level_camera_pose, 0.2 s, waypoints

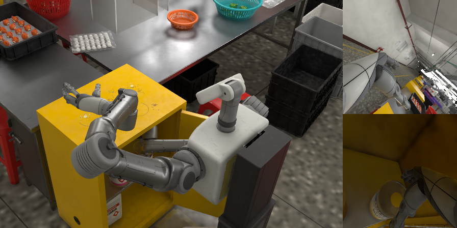R -70 1650 1593, -1 100 0, -19 0 98, 104, tips 8 -19 128, 25 122 130, 6 121 130, -12 122 126. L -284 964 1227, -37 7 93, 93 13 36, 104, tips 9 10 133, 25 -112 135, 7 -113 135, -11 -113 131. Camera 1797, 3 66 75, 100 -5 0
R482913648499600500481500598104t500500500i500500500m500500500r500500500 L429741557463507593593513536104t500500500i500500500m500500500r500500500

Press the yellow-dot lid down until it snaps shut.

R482914648496600499481500598104
